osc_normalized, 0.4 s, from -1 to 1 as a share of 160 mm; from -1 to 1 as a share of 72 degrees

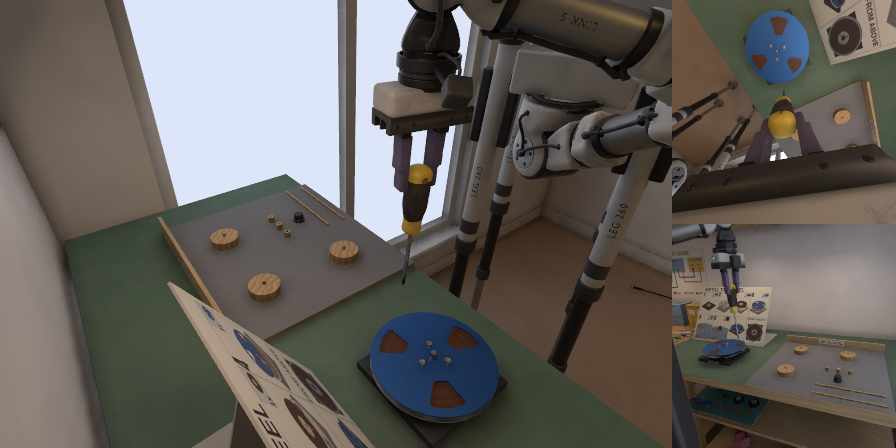R 645 -83 286, -1 -1 -100, 86 -51 0, 31. Camera 1074 124 520, -66 -52 -55, -61 79 -1

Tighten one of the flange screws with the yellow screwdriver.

[0.200, 0.349, -0.012, 0.010, -0.004, 0.436, 0.60]
